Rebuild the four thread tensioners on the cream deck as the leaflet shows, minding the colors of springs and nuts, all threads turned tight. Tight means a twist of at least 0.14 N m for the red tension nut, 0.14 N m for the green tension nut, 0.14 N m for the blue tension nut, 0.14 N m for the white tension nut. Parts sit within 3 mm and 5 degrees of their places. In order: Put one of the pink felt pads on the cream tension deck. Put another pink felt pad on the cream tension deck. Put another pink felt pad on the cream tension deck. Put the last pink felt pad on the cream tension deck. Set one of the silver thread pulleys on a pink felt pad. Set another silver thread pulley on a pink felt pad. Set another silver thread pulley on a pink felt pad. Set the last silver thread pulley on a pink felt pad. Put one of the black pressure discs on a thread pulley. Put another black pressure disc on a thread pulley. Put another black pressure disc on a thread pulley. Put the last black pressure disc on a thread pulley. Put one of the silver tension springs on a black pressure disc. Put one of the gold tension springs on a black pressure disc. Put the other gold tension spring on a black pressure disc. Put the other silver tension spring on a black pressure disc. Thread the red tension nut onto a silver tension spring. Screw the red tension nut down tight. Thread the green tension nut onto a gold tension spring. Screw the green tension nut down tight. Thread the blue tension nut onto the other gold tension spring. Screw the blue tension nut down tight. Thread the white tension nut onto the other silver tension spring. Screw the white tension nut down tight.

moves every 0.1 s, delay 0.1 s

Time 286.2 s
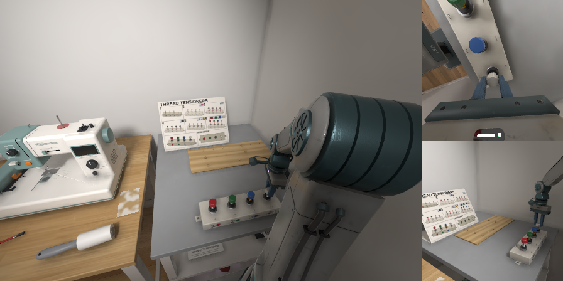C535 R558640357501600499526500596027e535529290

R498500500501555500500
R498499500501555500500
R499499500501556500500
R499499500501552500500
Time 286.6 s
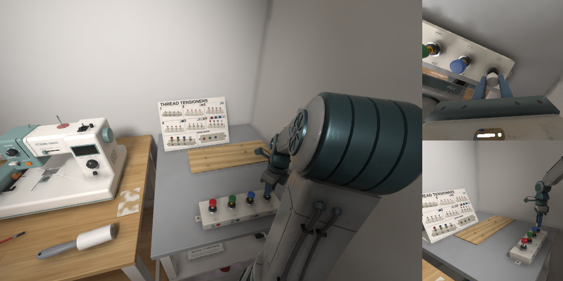C535 R558640357500600499587500549027e535529290

R499499500500534500500
hold
hold
hold
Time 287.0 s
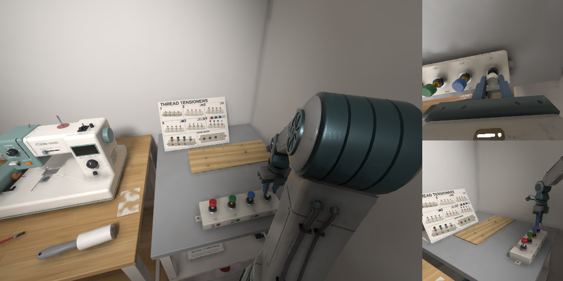C535 R558640357500600500599500511027e534529290

R499499500500500500510
R499499500500500500509
hold
hold
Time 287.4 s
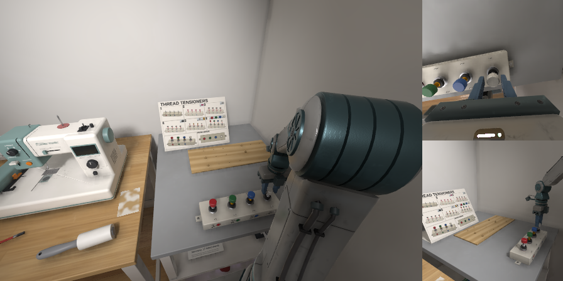C535 R558640357500600500599500511036e534529290

R500500501500488500500
R500500500500467500500
R500500500500451500500
R500500500500445500500
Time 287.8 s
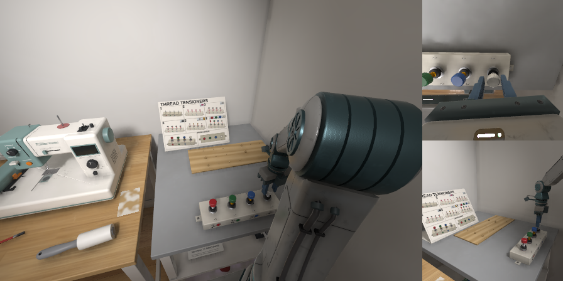C535 R558640357500600500588500548036e534529290

R500500500500444500500
R500500500500444500500
R500500500500445500500e505500499
R500500500500445500500
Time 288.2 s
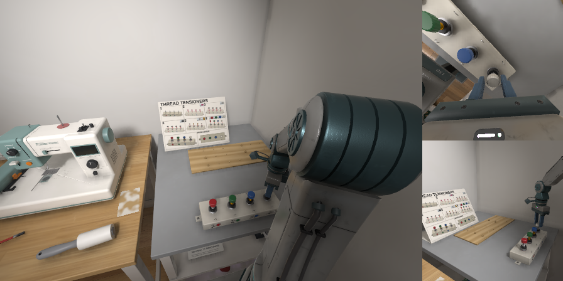C535 R558640357501600500527500596036e535529289

R501500500500445500500
R500500500500444500500
R500500500500444500500
R500500500500444500500
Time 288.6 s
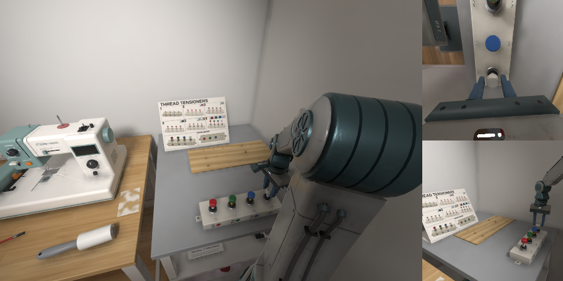C535 R558640357500600500451500587036e536529289

R500500500500445500500
R500500500500445500500
R500500500499444500500
R500500500499444500500
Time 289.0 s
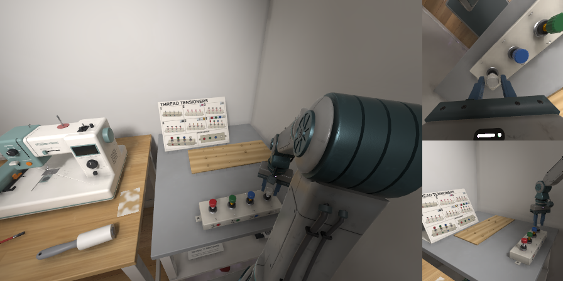C535 R558640357500600500404500527036e537529289

R500500500500444500500
R500500499500445500500
R500500500500445500500e504500498
R500500500500444500500
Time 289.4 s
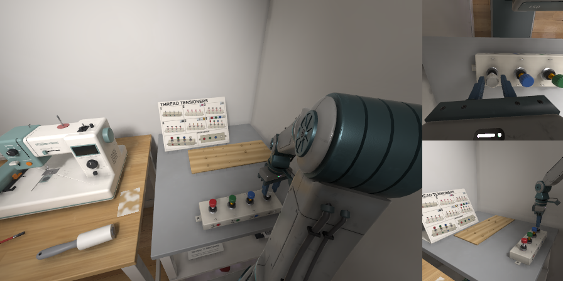C535 R558640357500600500413500451036e538529289

R501500500500444500500
R500500500500444500500
R499500500500445500500
R500500500500445500500
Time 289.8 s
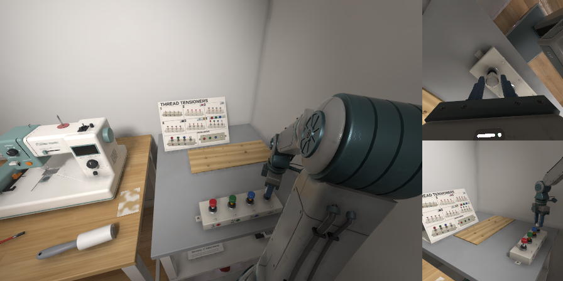C535 R558640357500600499465500406036e539529289

R500500500500445500500e504500497
R501500500500444500500
R501500500500444500500
R499500500500444500500
